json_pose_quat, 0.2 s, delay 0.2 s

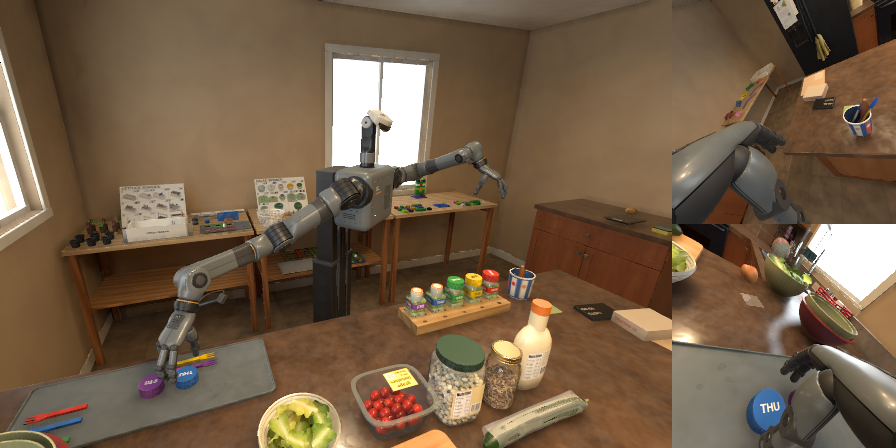R -71 -864 68, 2 0 -100, 24 -97 0, 80, tips 16 -2 124, 28 95 125, 6 95 124, -13 40 66. L 513 383 358, 1 -1 -100, -100 0 -1, 96, tips 17 13 122, 29 -106 123, 6 -107 125, -18 -107 121. Base. Camera 626 -1273 701, -47 82 -32, 87 50 1
{"right": {"position": [-0.071, -0.864, 0.068], "rotation": [0.001, 0.993, 0.119, 0.010], "gripper": 0.080, "thumb": [0.016, -0.002, 0.124], "index": [0.028, 0.095, 0.125], "middle": [0.006, 0.095, 0.124], "ring": [-0.013, 0.040, 0.066]}, "left": {"position": [0.513, 0.383, 0.358], "rotation": [0.001, 0.706, -0.708, 0.005], "gripper": 0.096, "thumb": [0.017, 0.013, 0.122], "index": [0.029, -0.106, 0.123], "middle": [0.006, -0.107, 0.125], "ring": [-0.018, -0.107, 0.121]}, "base": [0.000, 0.000, 0.000]}

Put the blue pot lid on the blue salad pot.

{"right": {"position": [-0.070, -0.864, 0.064], "rotation": [0.000, 0.993, 0.119, 0.010], "middle": [0.006, 0.096, 0.125], "ring": [-0.013, 0.041, 0.066]}, "left": {"position": [0.513, 0.382, 0.358]}}
